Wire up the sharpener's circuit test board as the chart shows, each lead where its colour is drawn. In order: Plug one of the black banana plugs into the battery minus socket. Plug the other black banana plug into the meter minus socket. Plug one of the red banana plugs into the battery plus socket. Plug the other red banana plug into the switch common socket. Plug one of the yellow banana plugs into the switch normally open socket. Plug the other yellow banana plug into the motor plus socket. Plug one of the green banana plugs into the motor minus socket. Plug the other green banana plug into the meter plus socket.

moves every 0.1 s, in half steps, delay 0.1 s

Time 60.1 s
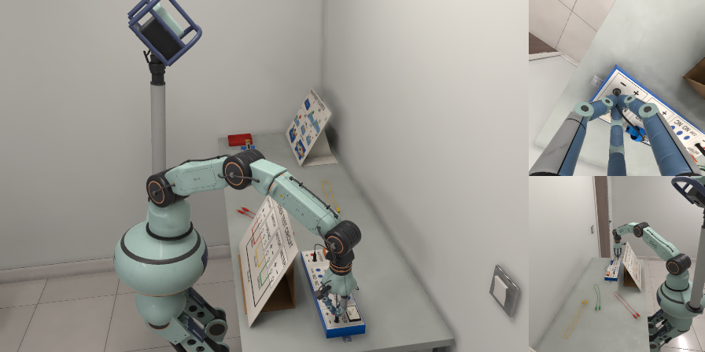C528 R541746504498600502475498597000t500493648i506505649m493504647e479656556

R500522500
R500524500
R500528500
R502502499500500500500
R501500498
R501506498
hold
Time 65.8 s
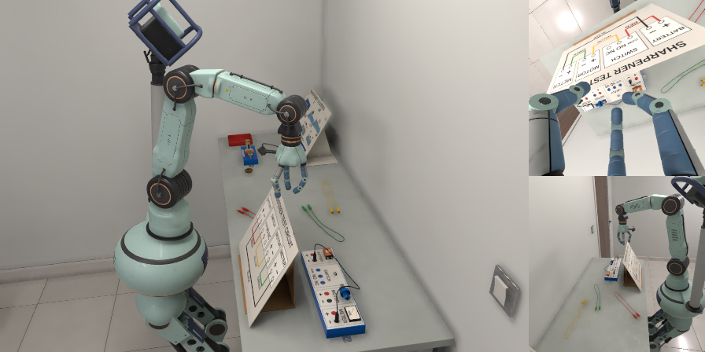C528 R511681571496600496575506566041t500449647i515509647m485509647e432605603

R458496595498536499500
R459502593500536500500
R461506593500534500500
R461508591498534499500
R462512587498534499500
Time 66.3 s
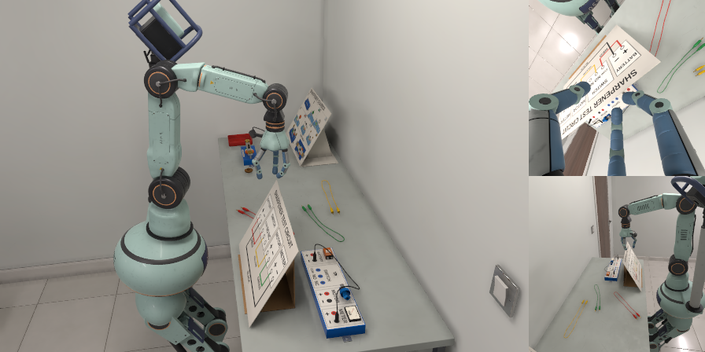C528 R498680598495600495594506534041t500449647i515509647m485509647e414602607

R465518586498534499500
R466522582500532500500
R466524582500532500500
R466528580500532500500
R468534581498532499500
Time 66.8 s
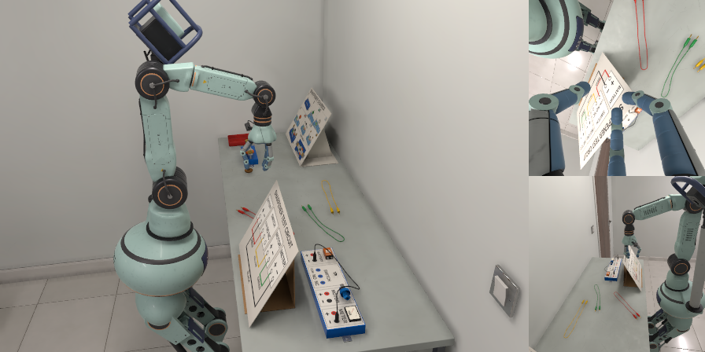C528 R488686621494600493600506503041t500449647i515509647m485509647e409602604

R469540579498530499500
R469546579498530499500
R467552576500532500500
R470560575501532498500
R470568573499532498500
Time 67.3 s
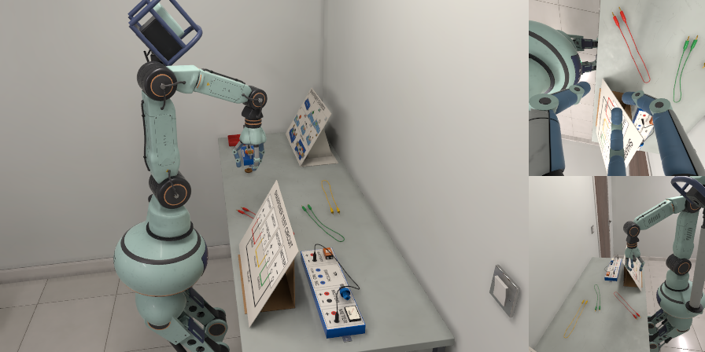C528 R478698642494599492596504473041t500449647i515509647m485509647e416602603

R471574569499532498500
R475582564499530498500
R479588555500528500500
R482594545500526500500
R486596538499524498500
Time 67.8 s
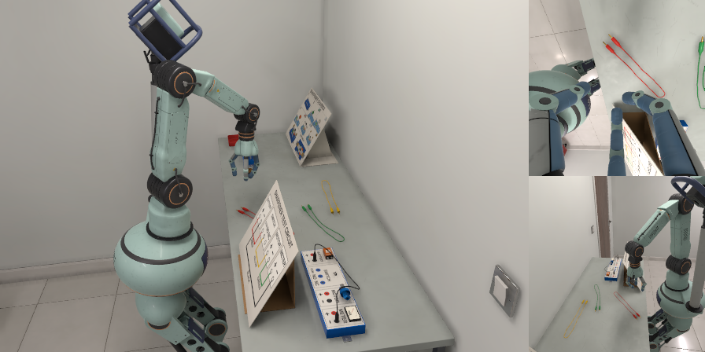C528 R471720658493599491585501447041t500449647i515509647m485509647e430605615

R490600530499520498500
R492598523501518498500
R496590514501514498500
R498576508501510498500
R499560504502506499500
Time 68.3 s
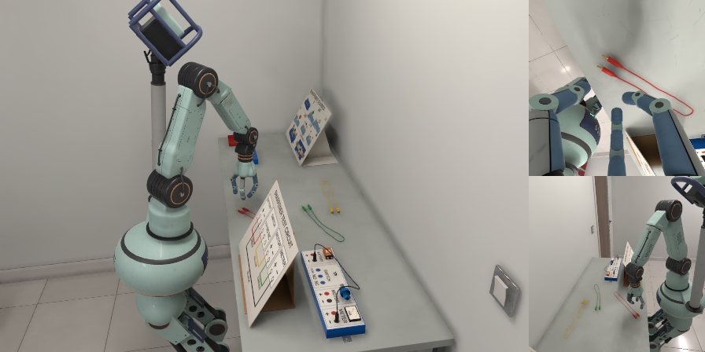C528 R469745664493599490574499433041t500449647i515509647m485509647e444612631

R499550502
R500528500
R500508500500500500500
hold
hold
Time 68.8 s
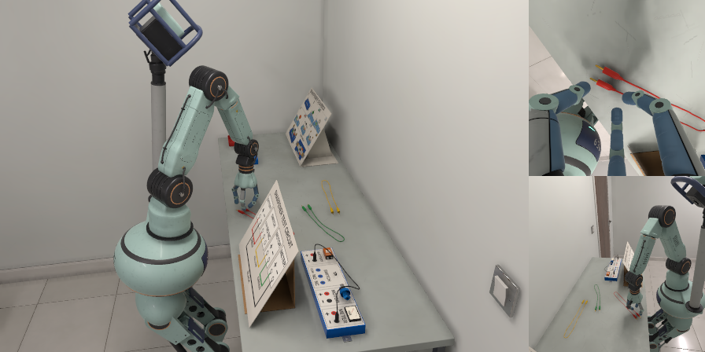C528 R469753665493599491573499431041t500449647i515509647m485509647e448615635

hold
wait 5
R501504498
R499510498
R499512498500498500500
R499510498
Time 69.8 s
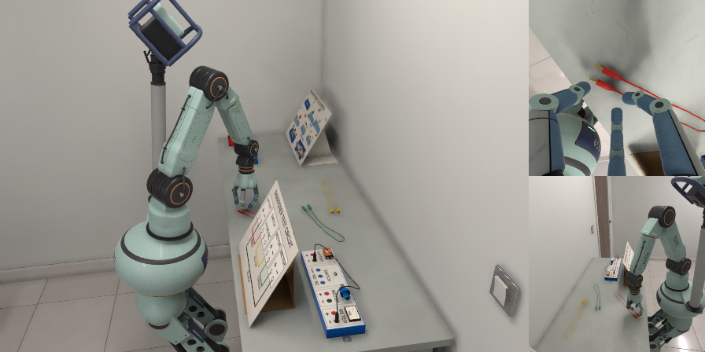C528 R468755664493599491573499432041t500449647i515509647m485509647e449616636

R499510498500498500500
R501512498
R501512498500498500500
R499510498
R499510498
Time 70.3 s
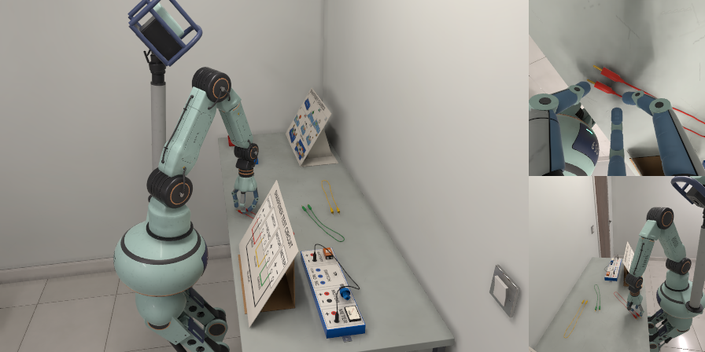C528 R468758664493599490574499433041t500449647i515509647m485509647e450617637

R501512498
R502510501
R500510500
R500508500
R500508500
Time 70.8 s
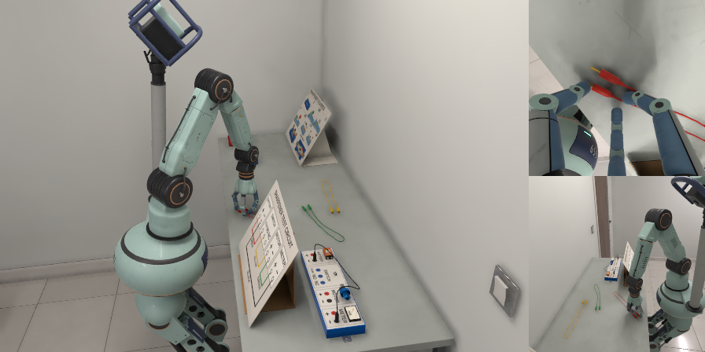C528 R468760663493599490574499433041t500449647i515509647m485509647e452619639

R500506500
R500506500
R500500500t500501500
Rt500502500i500499500
Rt500502500
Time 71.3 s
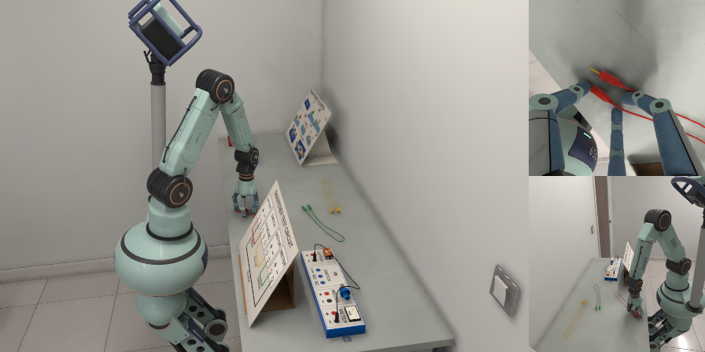C528 R468761663492599491574499433041t500449647i515509647m485509647e452619639

Rt500502500
Rt500502500i500501500
hold
hold
R500502500t500499500
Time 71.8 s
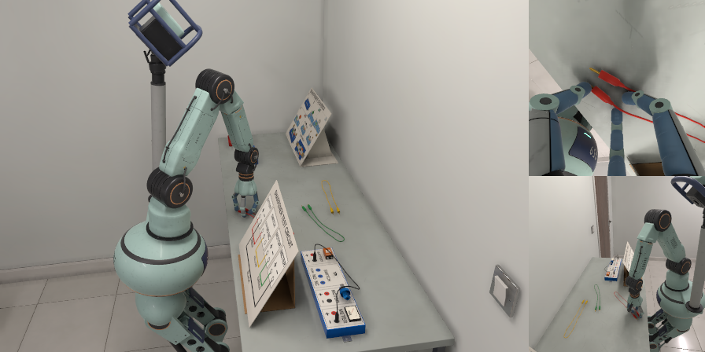C528 R468761663493599491574499433040t500451647i515509647m485509647e452619639

Rt500498500
Rt500497500i500499500
Rt500496500
Ri500499500
Ri500499500
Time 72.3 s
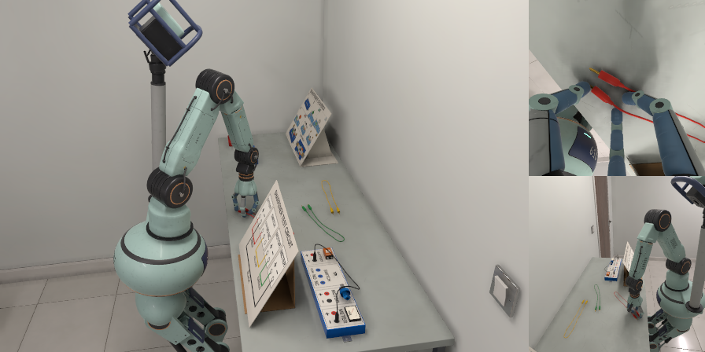C528 R468761663493599491574499433042t500448646i515509647m485509647e452619639

Rt500501500i498498500m503498500
Rt500504500
Rt500506500
Rt500506501i499499500m503499500
Rt500505501i499499500m503499500
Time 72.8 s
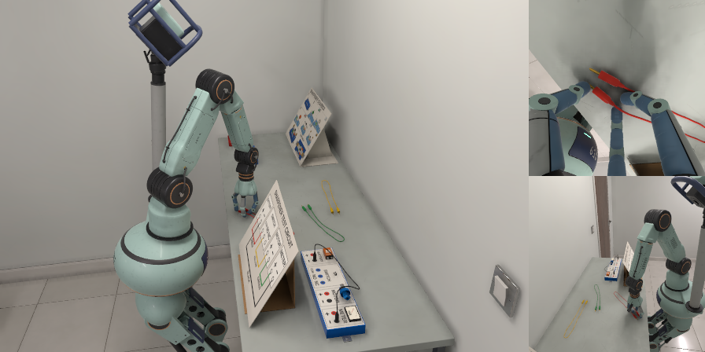C528 R468761664493599491574499433036t500451647i513507646m488507647e452619639

Rt500501501i499499500m503499500
Rt500497500m502498500
Rt500494499m503498499
Rt500495499
Rt500495499m502499500
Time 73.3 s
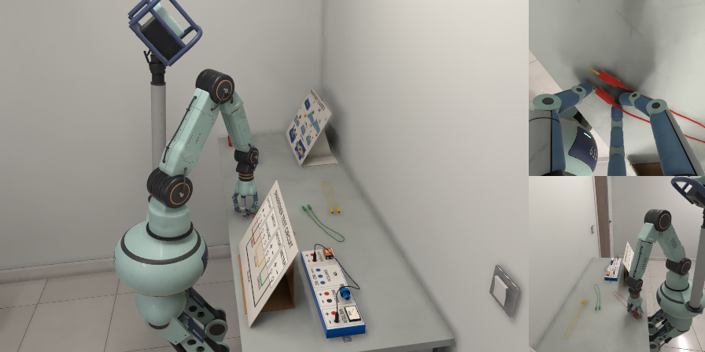C528 R468761663493599491574499433033t500449647i512506646m492505647e452619639

Rt500500499
Rt500502500i499499500
hold
Ri497499500
Ri497499500
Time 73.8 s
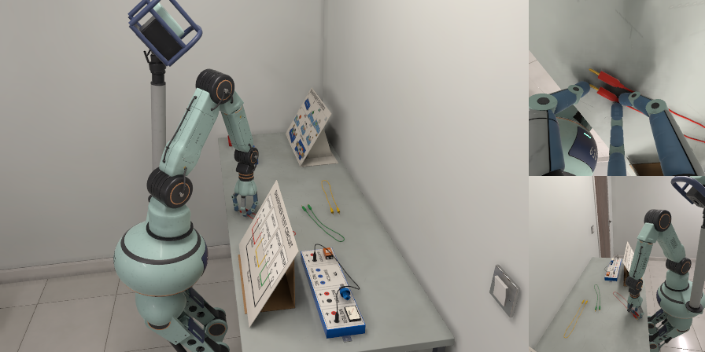C528 R468761663493599491574499433032t500449646i511505646m493504647e452619639

Ri497499500
Ri497499500
Ri497499500
Ri497500500
Ri496500500m501500499
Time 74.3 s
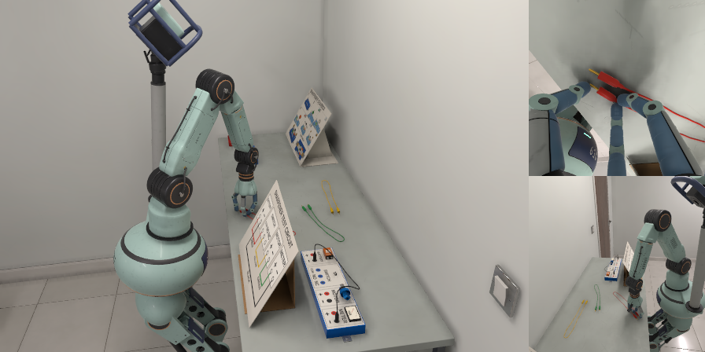C528 R468761664493599491574499433030t500449646i508504647m492504647e452619639

Ri496500499
hold
Ri497499498m503500498
Ri498499499m504500498
Ri500500499m506500498
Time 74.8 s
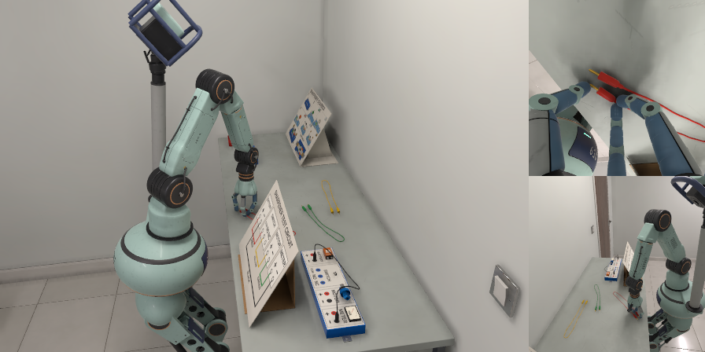C528 R468761663493599491574499433029t500449646i506504647m492504647e452619639

Ri501500499
R500496500503500505500i501500499m505500499
R502486499509500513500
R505478495518500519500
R506476493522500525500i497499500m498500500
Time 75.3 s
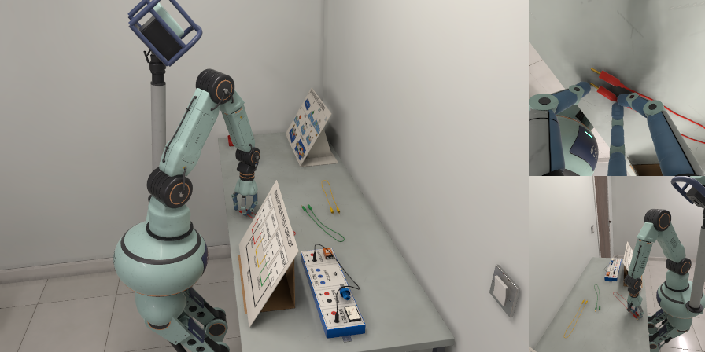C528 R468759663487599495574507433029t500449646i509504647m496504646e453618635

R505476495524500527500i498499500
R505480497522500525500
hold
R501498498
Ri499500500
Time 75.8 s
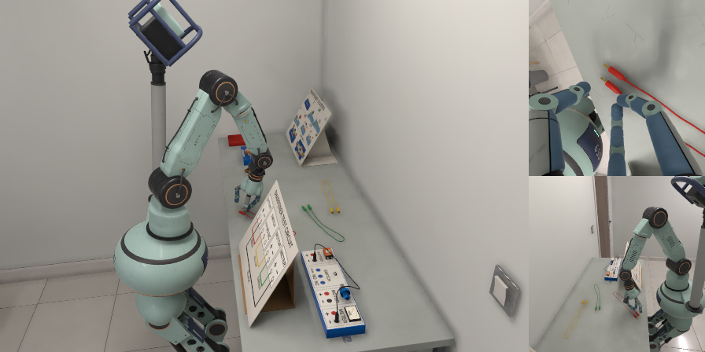C528 R469754663469595511571530436029t500449646i508504647m493504646e456618630

R500500500
R502498501503500503500
R504492501508500508500
R504486499514500516500
R507484496520500520500
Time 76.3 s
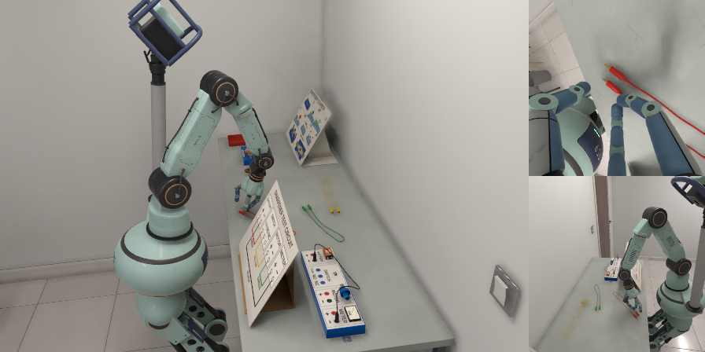C528 R469753663465593515569536437029t500449646i508504647m493504646e458619628

R510484494521500522500
R508486494518500519500
R505490495516500517500
R503492497513500514500
R503494497508500510500
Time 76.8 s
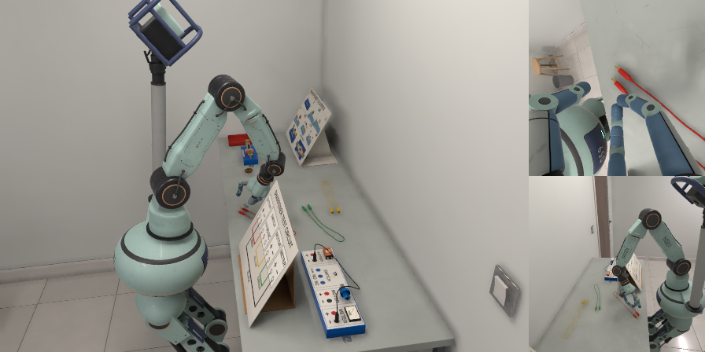C528 R471749662450581530561558445029t500449646i508504647m493504646e464622625

R502496499504500507500
R500498500503500505500
hold
hold
Ri502502500m497501500
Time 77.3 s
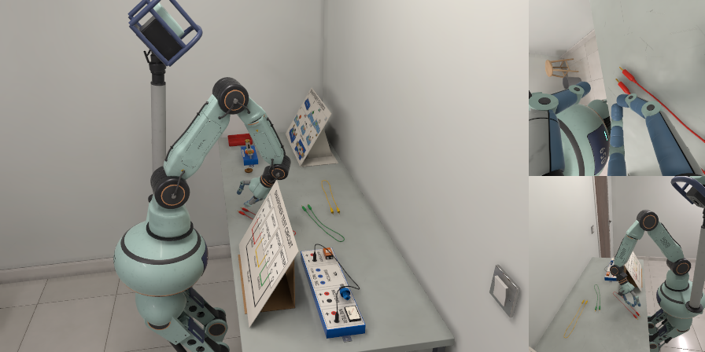C528 R471748662446578532558562447029t500449646i508504647m493505646e466623624

hold
Ri502502500
Ri503501500m497502500
Ri503501500
Ri503501500m498502500
Ri502502500m497502500
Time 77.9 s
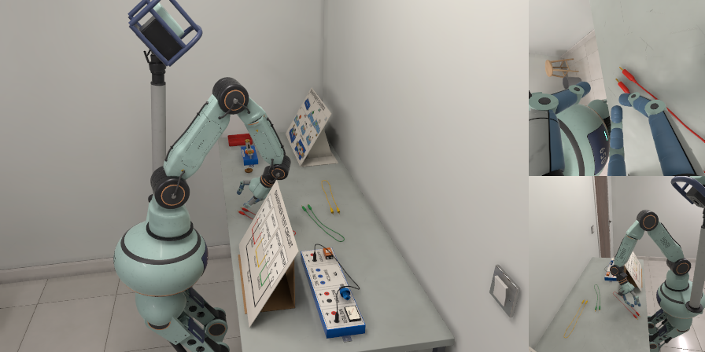C528 R471748662446578532558562447036t500449646i512507647m488507646e466623624

Ri502502500m497502500
Ri502502500
Ri502501499
hold
Ri501500500
R500500500499500498500
R498500499491502487500
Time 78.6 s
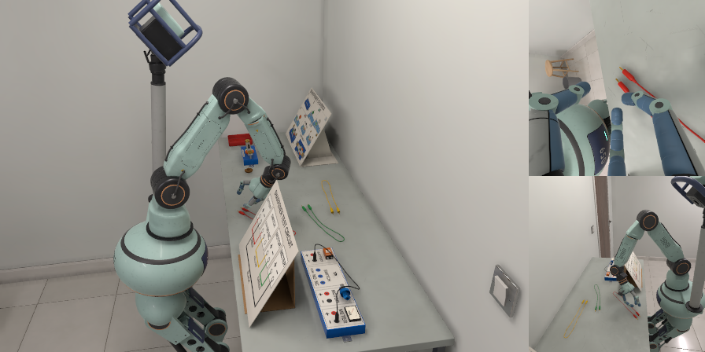C528 R471748662446578532558562447040t500449646i514508646m486509646e466623624

R494498500483502477500
R491500502480504472500
R491504502479504470500
R492508500480504468500
R491508502480504468500
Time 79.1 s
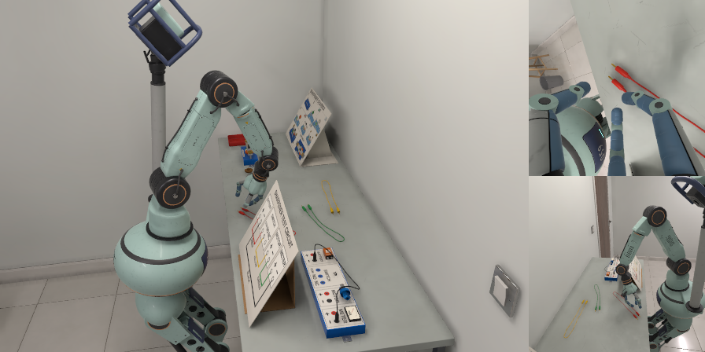C528 R470749661467592520568538437040t500449646i515508647m486509646e453615625

R489508501480504472500
R492510500482504475500
R496510501486504476500
R496508501487504478500
R496506499488502482500
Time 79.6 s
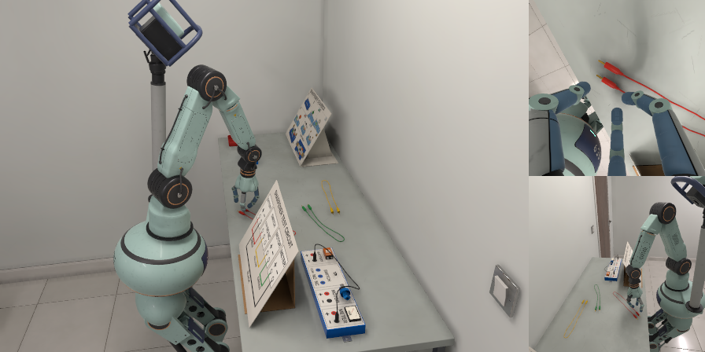C528 R469752661490599506572512431040t500449646i515508647m486509646e447612628

R498506501491502485500
R499504502494502490500
hold
hold
hold
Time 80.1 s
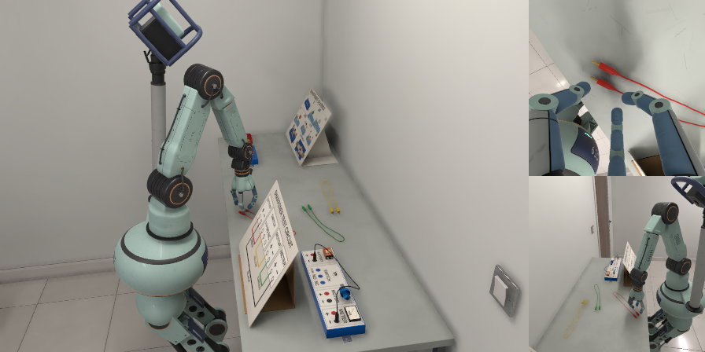C528 R468753661501600500571499430040t500449646i515508647m486509646e445612630

hold
R500502500
R500508500
R500512500
R500512500
R502510499500502500500
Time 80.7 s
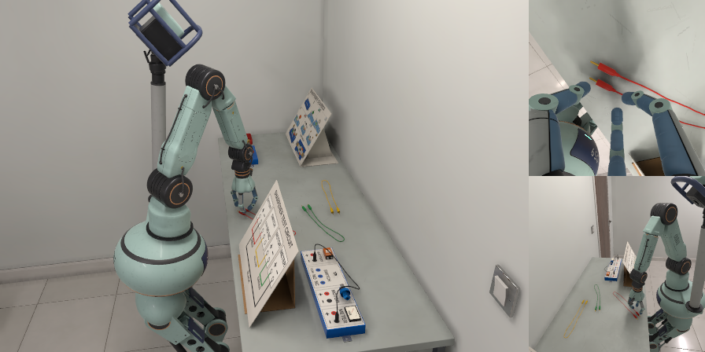C528 R468755661500600500571499430040t500449646i515508647m486509646e446613631

R502510499
R502512501
R500512500
R500512500
R500510500
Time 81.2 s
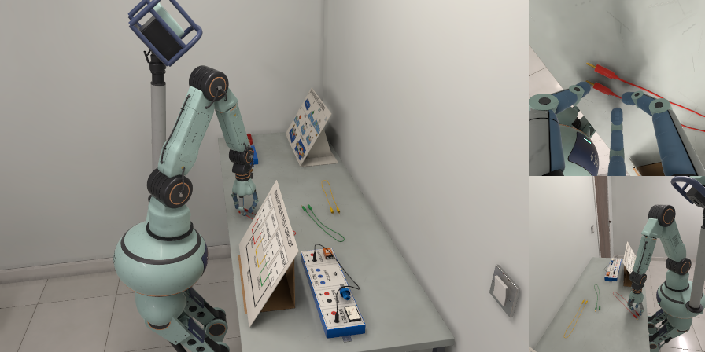C528 R469758661500600500570500429040t500449646i515508647m486509646e448615633

R502510501
R502510501
R500510500
R500508500
R500506500
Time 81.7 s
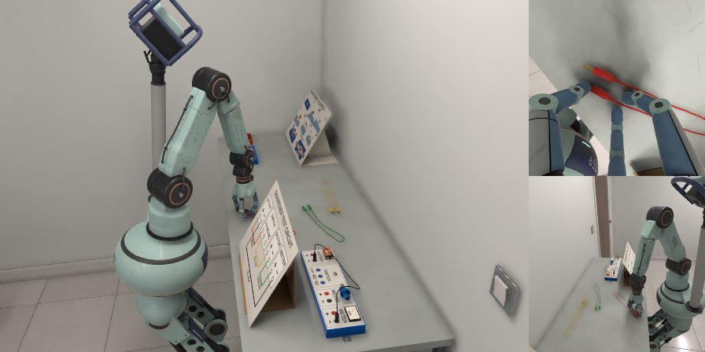C528 R469761661500600500570500429040t500449646i515508647m486509646e450617635

R500506500
R500500500
Rt500502501
hold
Rt500502501
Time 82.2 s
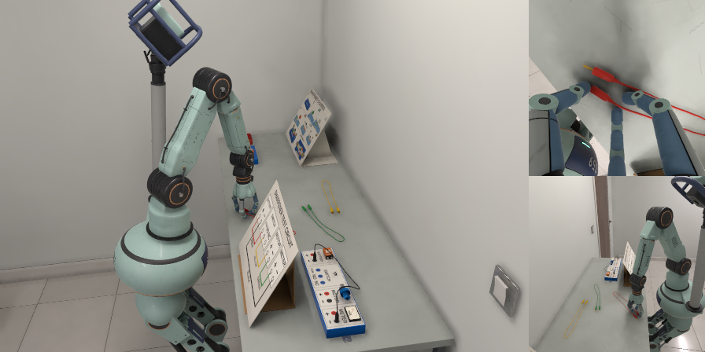C528 R469761661500600500570500429040t500450647i515508647m486509646e451617635

hold
hold
R501502498t500501499
R501504498t500501498
Rt500500498
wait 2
R500500500500500500500t500501501
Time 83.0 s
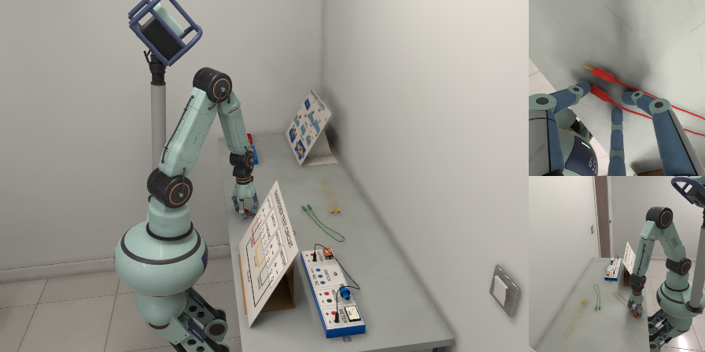C528 R469761661500600500570500429040t500449645i515508647m486509646e451617636

Rt500503502
hold
Rt500500501i497499500m502498500
Rt500501500
Rm502498500
